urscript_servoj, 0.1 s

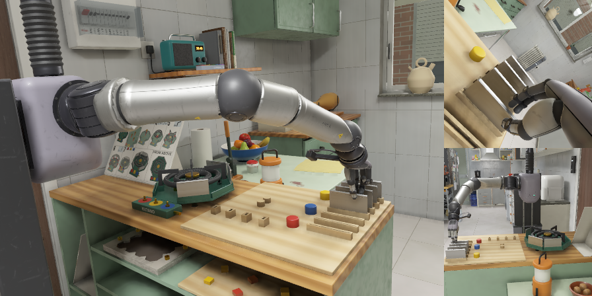R joints 105 70 45 62 -47 -26 -32, 553 -496 79, 8 0 -100, 100 1 8, 17, tips 13 25 104, 20 54 106, 6 54 105, -8 34 55. Torso joints 838. Base. Camera -287 -789 390, 74 65 -20, 65 -76 -8
servoj([1.8246, 1.2222, 0.7866, 1.0868, -0.8243, -0.4572, -0.5545])
rq_move(201)
set_thumb([0.013, 0.025, 0.104])
set_index([0.020, 0.054, 0.106])
set_middle([0.006, 0.054, 0.105])
set_ring([-0.008, 0.034, 0.055])
set_torso([0.838])
set_base([0.000, 0.000, 0.0000])

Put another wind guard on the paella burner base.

servoj([1.7911, 1.2158, 0.7993, 1.0771, -0.7978, -0.4416, -0.5785])
rq_move(202)
set_index([0.020, 0.055, 0.105])
set_middle([0.006, 0.055, 0.105])
set_ring([-0.008, 0.033, 0.054])
set_base([0.000, 0.000, 0.0001])
